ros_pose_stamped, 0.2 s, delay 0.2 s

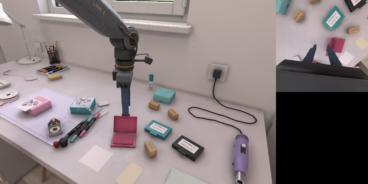R 551 296 840, 0 0 -100, -32 -95 0, 50. Camera 435 -281 1230, 24 84 -48, 96 -27 1
pose: {position: {x: 0.5513, y: 0.2962, z: 0.8398}, orientation: {x: 0.987, y: -0.162, z: 0.002, w: 0.002}}
gripper: {position: 0.0497}

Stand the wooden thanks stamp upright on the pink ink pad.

pose: {position: {x: 0.5548, y: 0.2756, z: 0.8694}, orientation: {x: 0.977, y: -0.212, z: 0.002, w: -0.001}}
